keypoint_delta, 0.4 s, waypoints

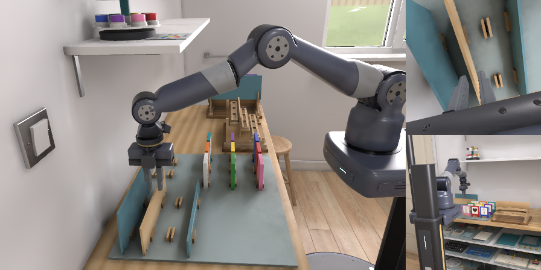R -143 460 709, 0 100 0, 100 0 -8, 19. Base. Camera 581, -1 40 91, 100 2 0

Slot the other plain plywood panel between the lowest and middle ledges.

R497502494499499500499499500 B500500500
